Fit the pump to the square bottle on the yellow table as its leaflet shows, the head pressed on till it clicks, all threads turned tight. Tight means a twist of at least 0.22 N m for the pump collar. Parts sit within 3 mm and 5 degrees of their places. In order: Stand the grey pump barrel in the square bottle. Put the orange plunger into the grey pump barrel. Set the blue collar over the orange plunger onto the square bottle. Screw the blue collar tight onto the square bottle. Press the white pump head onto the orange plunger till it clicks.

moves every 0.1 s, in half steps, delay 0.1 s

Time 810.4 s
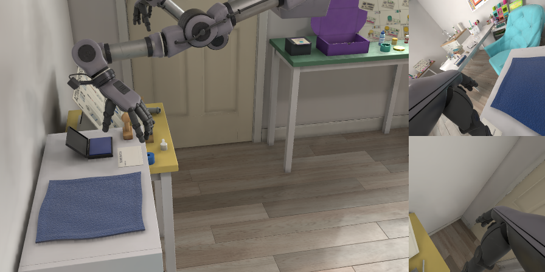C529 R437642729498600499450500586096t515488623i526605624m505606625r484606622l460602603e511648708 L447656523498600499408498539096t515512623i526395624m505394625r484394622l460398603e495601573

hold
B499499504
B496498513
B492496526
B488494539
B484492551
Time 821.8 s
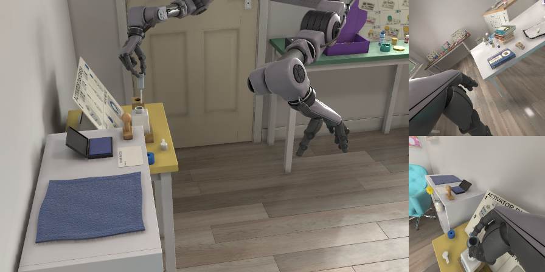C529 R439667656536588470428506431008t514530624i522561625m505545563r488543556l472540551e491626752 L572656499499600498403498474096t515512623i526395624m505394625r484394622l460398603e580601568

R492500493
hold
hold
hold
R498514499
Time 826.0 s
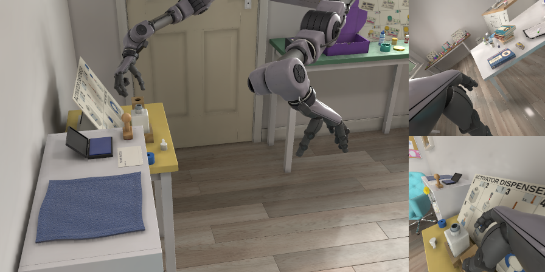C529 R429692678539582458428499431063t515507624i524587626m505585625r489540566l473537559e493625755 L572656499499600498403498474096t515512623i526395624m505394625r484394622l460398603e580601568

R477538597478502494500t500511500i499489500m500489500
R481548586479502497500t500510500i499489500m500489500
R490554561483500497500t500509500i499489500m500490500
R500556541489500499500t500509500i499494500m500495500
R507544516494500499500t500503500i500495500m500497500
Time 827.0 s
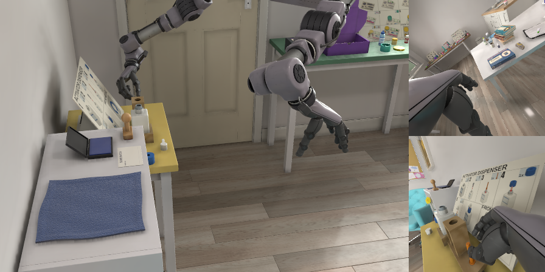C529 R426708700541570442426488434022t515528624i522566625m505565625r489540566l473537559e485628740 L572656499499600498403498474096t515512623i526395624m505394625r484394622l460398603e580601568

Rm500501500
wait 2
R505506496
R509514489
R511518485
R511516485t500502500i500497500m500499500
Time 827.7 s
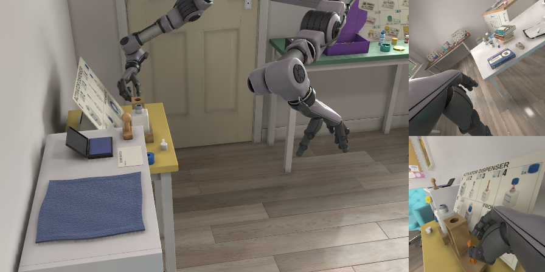C529 R427710699541571442426489434023t515528624i522566626m505566625r489540566l473537559e485628739 L572656499499600498403498474096t515512623i526395624m505394625r484394622l460398603e580601568

R509514489t500505500i499494500m500495500
R508514491i499494500
R504508493t500505500i499494500m500495500
Rt500504500i499494500m500495500
Rt500504500i499493499m500495500
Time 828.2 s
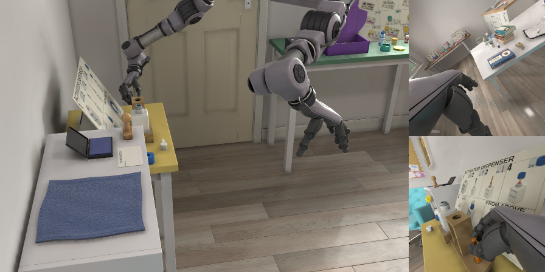C529 R429713696541570442426489434010t515534624i521558626m505560625r489540566l473537559e486630737 L572656499499600498403498474096t515512623i526395624m505394625r484394622l460398603e580601568

Rt500504500i499493499m500495500
Rt500505500m500495500
Rt500502500i500499500m500499500
Rt500507498i500498499m500499499r500500499
Rt501511496i500495498m500497498r500500497l500500498
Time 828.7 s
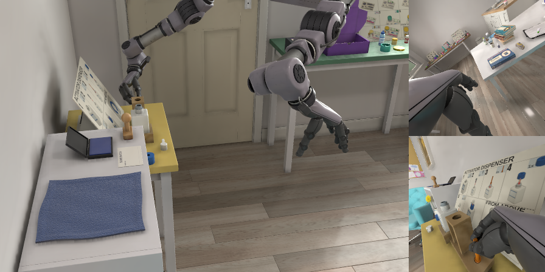C529 R429713696541571442426489434004t515536625i521554626m505556626r489540566l473537559e486630737 L572656499499600498403498474096t515512623i526395624m505394625r484394622l460398603e580601568

R500498500t501513495i499494497m500495497
R500486500t501511496m500494497r500500497l500500497
R499472502t501512496i499493498m500493497r500500497
R500458500l500500498
R499446497r500500497l500500498
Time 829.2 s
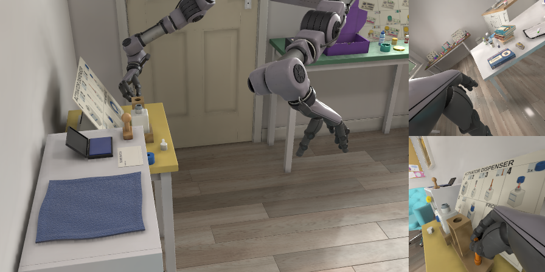C529 R429709697541571442426489434001t515538624i521552625m505556625r489540561l473537556e488630742 L572656499499600498403498474096t515512623i526395624m505394625r484394622l460398603e580601568

R500426496
R502408492i500496498r500501497l500501498
R503398483
R505396471r500501498l500501498
R509402457
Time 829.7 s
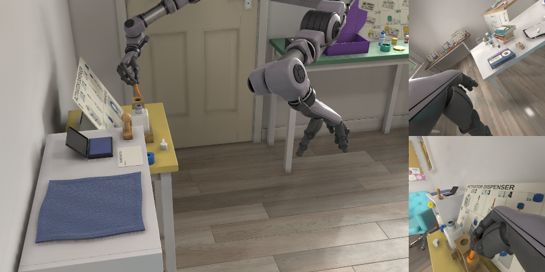C529 R429687694541571442426489434000t516539624i521550624m505556625r488541557l473538553e489615761 L572656499499600498403498474096t515512623i526395624m505394625r484394622l460398603e580601568

R512414442
R516434424t500510496i500497499m500492496r500502499l500501499
R518456411
R521480404499500497500
R519496398t499506498i500499499m500494497l500501499
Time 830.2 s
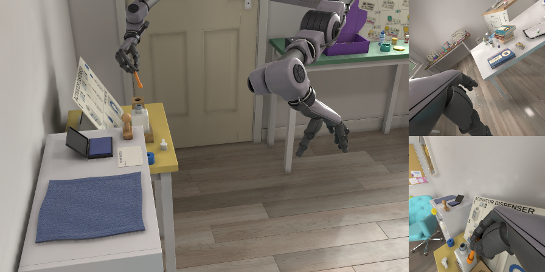C529 R433670676541571443426489434000t516539624i521550625m505556625r488543556l472540552e483597766 L572656499499600498403498474096t515512623i526395624m505394625r484394622l460398603e580601568

R516512403t499507498
R514520416499502502500t499508498i500498500m500493497
R510524441t499510497
R506524465t499508497i500497499
R502516485t499506498i500498499m500493497
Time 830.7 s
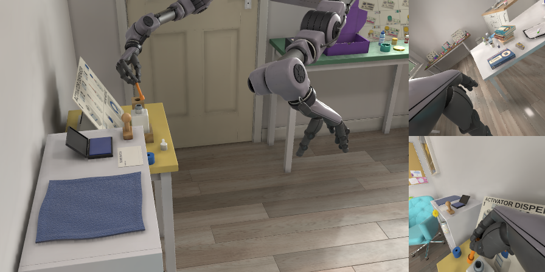C529 R437674655541570442426489434000t516539624i521551625m505556626r488543556l472540551e492624755 L572656499499600498403498474096t515512623i526395624m505394625r484394622l460398603e580601568

hold
R500502500t499507498
hold
hold
hold
R500500500502500504500
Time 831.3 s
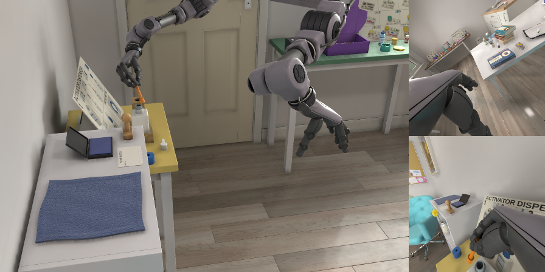C529 R437675654541570442426489434000t515538624i521550625m505556626r488543556l472540551e494628752 L572656499499600498403498474096t515512623i526395624m505394625r484394622l460398603e580601568

R503500499507500508500
R505500499512500516500
R506500497515500522500
R507498495519500527500
R507500495521500528500
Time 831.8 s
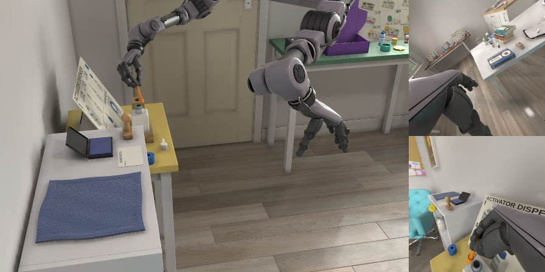C529 R437675654533579448427486433000t515538624i521550625m505556626r488543556l472540551e496630753 L572656499499600498403498474096t515512623i526395624m505394625r484394622l460398603e580601568

R507500495519500527500
R505500496515500522500
R504500498512500516500
R501500498507500508500
R501500498
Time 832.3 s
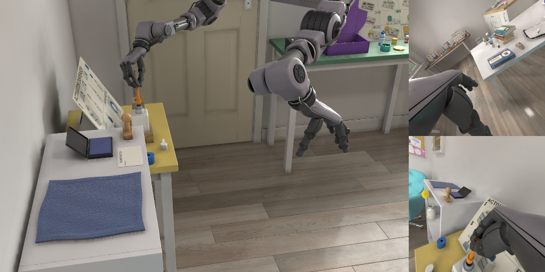C529 R438676653515591461430482431000t515538624i521550625m505556626r488543556l472540551e502636750 L572656499499600498403498474096t515512623i526395624m505394625r484394622l460398603e580601568

hold
hold
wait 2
R500506500501500503500
R501512498
R501518498i500499500m500492496r500499501l500500501
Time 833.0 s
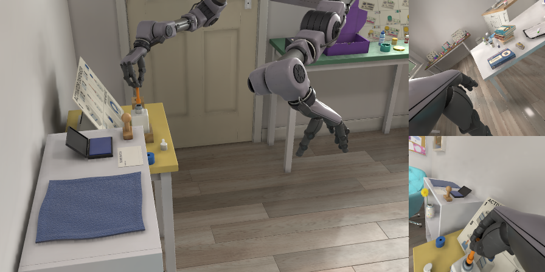C529 R438676653514592462431482430000t515538624i521550625m505556626r488543556l472540551e503637750 L572656499499600498403498474096t515512623i526395624m505394625r484394622l460398603e580601568

R501520498
R500528500
R500538500
R500544500
R500542500
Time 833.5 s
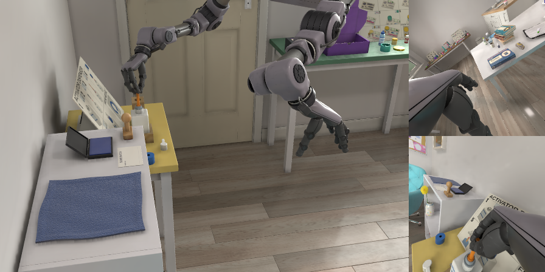C529 R438683653513592462431481430000t515538624i521551625m505556626r488542556l472540552e506640746 L572656499499600498403498474096t515512623i526395624m505394625r484394622l460398603e580601568

R500534500
R500524500t499505498m500494497
R500514500t500502500i500499500m500498499
R500506500t500499500i500501500m500501500
hold
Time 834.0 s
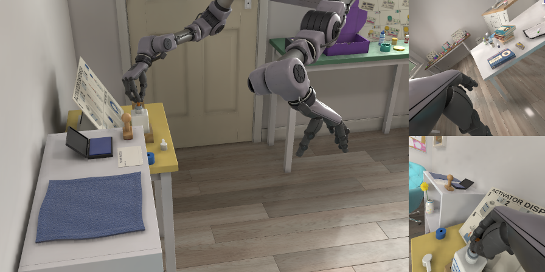C529 R438691653513592462431481430001t515538624i521551625m505556626r488542556l472540552e508644743 L572656499499600498403498474096t515512623i526395624m505394625r484394622l460398603e580601568

Rt500499500i500502500m500501500
Rt500499500i500502500m500501500
Rt500497500i500504500m500503500
Rt500493500i501509500m500506500r500499503l500499502
Rt500491500i501513500m500508499r500499505l500499504
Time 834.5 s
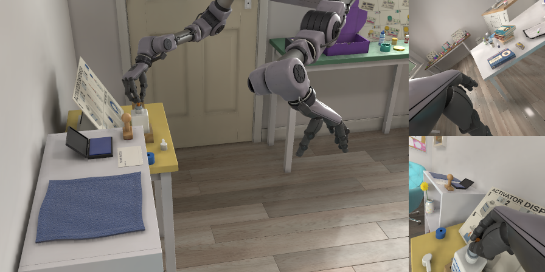C529 R438691653513592462431481430005t515536624i521553625m505559626r488542556l472540552e508644743 L572656499499600498403498474096t515512623i526395624m505394625r484394622l460398603e580601568

Rt500490500i501513500m500509499r500498506l500499504
Rm500506500r500499505l500499504
Rt500497500r500499504l500499504
Rr500500503l500499503
R501496494t500498500i500502500m500502500l500499502
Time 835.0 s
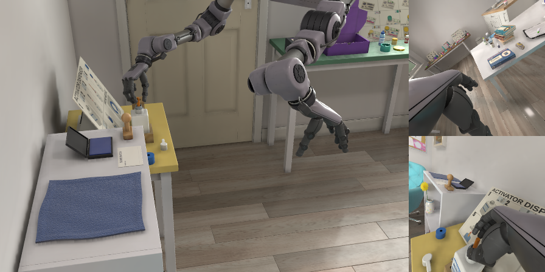C529 R438691653513592462431481430030t515524624i522569625m505569625r489540564l473539558e508644743 L572656499499600498403498474096t515512623i526395624m505394625r484394622l460398603e580601568

R504490481500498500500t500495500i501506500m500505500
R509492464503492502500t500492500i501509500m500508500
R514500443509484505500t500490500i501510500m500510500
R517514429515476506500t500492500i501507500m500508500
R520526421517470507500
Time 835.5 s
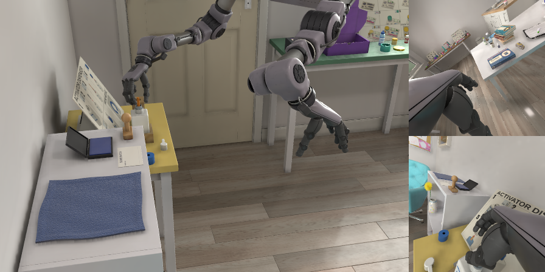C529 R440690646514593466435482426046t515517624i523578625m505577625r489540566l473538560e509647735 L572656499499600498403498474096t515512623i526395624m505394625r484394622l460398603e580601568

R519534423517468510500
R519540426516468512500
R519546430516468512500
R517552434516468512500
R517554438515468513500
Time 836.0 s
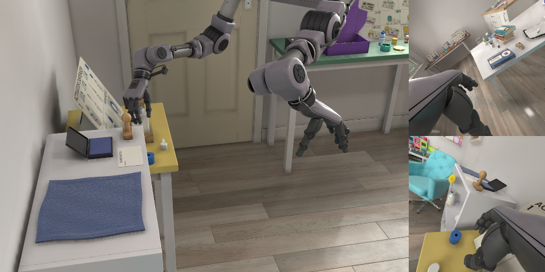C529 R445700627513598484460490409055t515512624i524581625m505582625r489540566l473538560e511652707 L572656499499600498403498474096t515512623i526395624m505394625r484394622l460398603e580601568

R517556443514468515500
R517560445512470516500
R515560449510474515500
R512552463507480511500
R507542476
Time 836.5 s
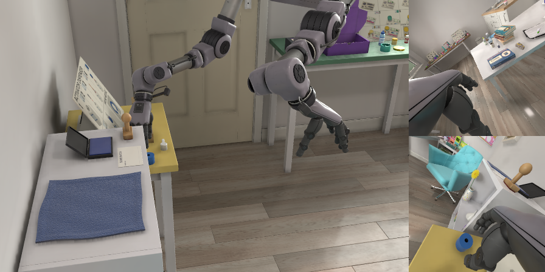C529 R449715613503600498487498401055t515512624i524581625m505582625r489540566l473538560e511649685 L572656499499600498403498474096t515512623i526395624m505394625r484394622l460398603e580601568

R501526489501496503500
R500512496
hold
hold
hold
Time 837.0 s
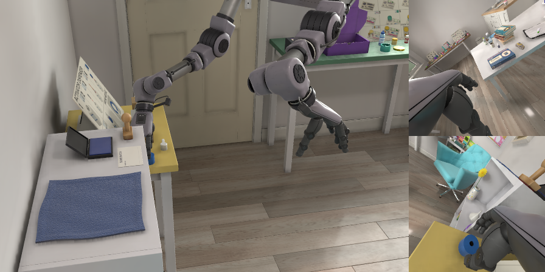C529 R449721609500600500492500400055t515512624i524581625m505582625r489540566l473538560e509646679 L572656499499600498403498474096t515512623i526395624m505394625r484394622l460398603e580601568

hold
R500510500
R501518498
R501522498
R501520498t500503500i500498500m500498500
R500518500t500506500i500495500m500495500
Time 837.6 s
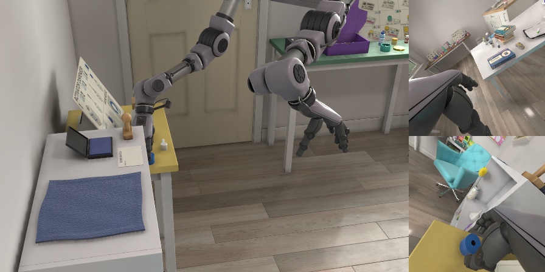C529 R449724609500600500492500400055t515512624i524581625m505582625r489540566l473538560e508645678 L572656499499600498403498474096t515512623i526395624m505394625r484394622l460398603e580601568

R498512499m500495500
R500508500t500505500i500495500m500495500
Rt500504500i500496500m500495500
Rt500504500i500496500m500495500
Rt500504500i500496500m500495500
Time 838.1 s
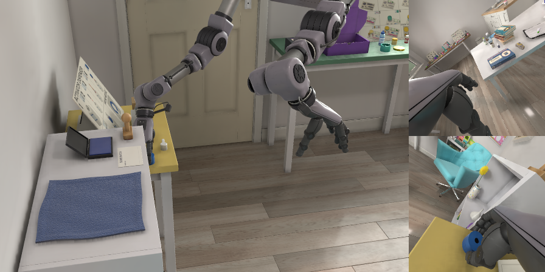C529 R449727609500600500492500400041t515519625i523575625m505575625r489540566l473538560e507644676 L572656499499600498403498474096t515512623i526395624m505394625r484394622l460398603e580601568

Rt500504500i500496500m500495500
Rt500501499i500501500m500499499
Rt500507499i500498500m500497499r500500499l500500499
Rt501513497i500496499m500495498r500500497l500500497
R499498502t501515497i499493499m500493498
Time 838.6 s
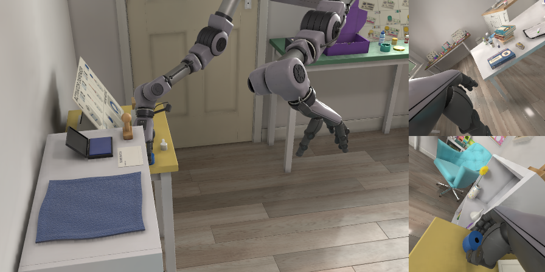C529 R449727609500600500492500400036t515521624i523573625m505572625r489540565l473538559e507644676 L572656499499600498403498474096t515512623i526395624m505394625r484394622l460398603e580601568

R498484508r500500497l500500497
R495466518500496500500i499492499m500492498r500500497l500500498
R490446533502490501500l500500498
R486430549500484500500r500500497l500500498
R482422559500478500500
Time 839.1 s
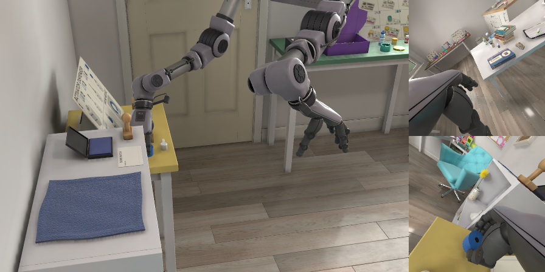C529 R448719614499600500497500400034t515522624i523572626m505571625r489540561l473538555e509647682 L572656499499600498403498474096t515512623i526395624m505394625r484394622l460398603e580601568

R482418564500474500500t501514497r500501497l500501498
R481416565501474498500
R480416567501474498500
R482418568501474498500r500501498l500501499
R482420568501472498500
